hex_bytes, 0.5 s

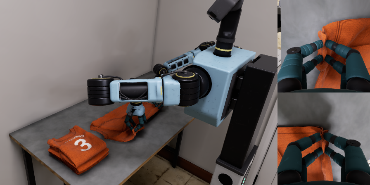R 181 708 1240, 10 99 -8, 79 -12 -60, 0, tips 18 -9 128, 19 7 127, -19 8 128, -19 -8 128. L 37 684 969, 5 100 -5, -94 7 32, 0, tips 19 9 128, 19 -7 127, -19 -8 128, -19 8 128. Base. Camera 747, 3 45 89, 100 -8 0

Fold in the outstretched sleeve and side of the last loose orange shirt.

7FC78578B6BB81480AFFF8008008008008008008008008008008008007789CA6FF8A289FA6EFFF800800800800800800800800800800800800800800800
